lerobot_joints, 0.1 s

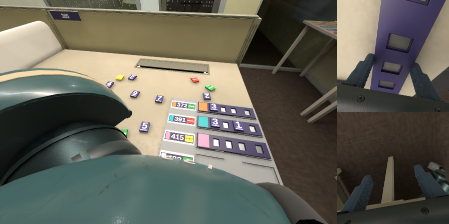R joints 95 45 -97 76 -86 88 -91, 551 -296 111, 1 -1 -100, -85 -53 0, 72. L joints 57 143 -104 136 -108 56 -46, 32 518 30, -16 17 -97, -72 -69 0, 63. Torso joints 287. Base. Head 42 49. Camera 87 52 461, 48 44 -76, 67 -74 0
{"right_j1.pos": 94.8, "right_j2.pos": 44.8, "right_j3.pos": -96.5, "right_j4.pos": 76.4, "right_j5.pos": -86.4, "right_j6.pos": 87.7, "right_j7.pos": -90.7, "right_grip.pos": 65, "left_j1.pos": 56.6, "left_j2.pos": 142.9, "left_j3.pos": -103.7, "left_j4.pos": 135.8, "left_j5.pos": -108.3, "left_j6.pos": 55.8, "left_j7.pos": -46.2, "left_grip.pos": 57, "t1.pos": 286.8, "forward.pos": 0.0, "left.pos": 0.0, "turn_left.pos": 0.0, "pan.pos": 42.2, "tilt.pos": 49.5}

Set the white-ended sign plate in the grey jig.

{"right_j1.pos": 94.7, "right_j2.pos": 44.8, "right_j3.pos": -96.5, "right_j4.pos": 76.3, "right_j5.pos": -86.4, "right_j6.pos": 87.6, "right_j7.pos": -90.7, "right_grip.pos": 65, "left_j1.pos": 54.6, "left_j2.pos": 143.9, "left_j3.pos": -94.2, "left_j4.pos": 138.5, "left_j5.pos": -101.4, "left_j6.pos": 60.7, "left_j7.pos": -46.1, "left_grip.pos": 48, "t1.pos": 286.9, "forward.pos": 0.0, "left.pos": 0.0, "turn_left.pos": 0.0, "pan.pos": 42.0, "tilt.pos": 49.4}
